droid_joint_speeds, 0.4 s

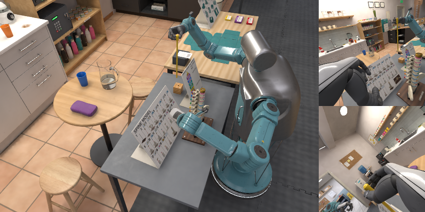R joints 72 40 -10 94 107 -66 64, 547 -189 1266, -19 98 2, 98 19 1, 12, tips 15 31 124, 24 58 125, 7 58 125. L joints 122 72 -85 90 130 -77 -4, 490 311 1118, -21 -43 -88, -82 57 -8, 25, tips 16 -18 107, 16 -75 108, 6 -43 74. Torso joints 220. Base. Camera 481 1079 1988, 10 -70 -71, -99 -11 -4

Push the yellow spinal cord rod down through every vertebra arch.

[0.52, -0.45, -0.30, -0.08, 0.08, -0.11, 0.24, 1.00, 0.000, 0.000, 0.000, 0.000, 0.000, 0.000, 0.000, 0.000, 0.000, 0.00, 0.00, 0.00, 0.00, 0.00, 0.00, 0.00, 0.73, 0.000, 0.000, 0.000, 0.000, 0.000, 0.000, 0.000, 0.000, 0.000, 0.000, 0.000, 0.000, 0.000]
